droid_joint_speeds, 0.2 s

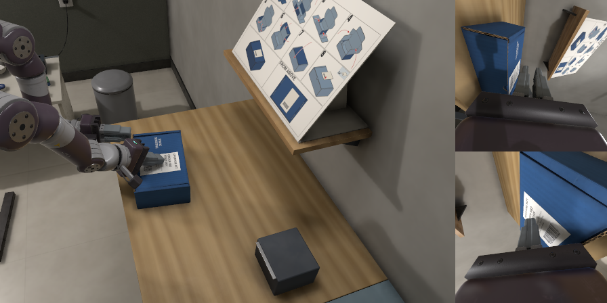R joints -49 52 33 67 44 -33 -112, 521 214 98, 77 31 -57, -53 -21 -82, 0. L joints 46 41 65 79 -61 -87 -93, 452 317 124, 96 -26 -9, 10 0 100, 13. Torso joints 752. Base. Camera 421 -531 846, 28 66 -69, 94 -34 5

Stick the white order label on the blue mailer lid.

[-0.02, 0.12, 0.01, -0.08, -0.03, -0.04, 0.06, 1.00, 0.21, -0.04, -0.34, -0.16, -0.12, 0.30, 0.47, 0.43, 0.000, 0.000, 0.000, 0.00]
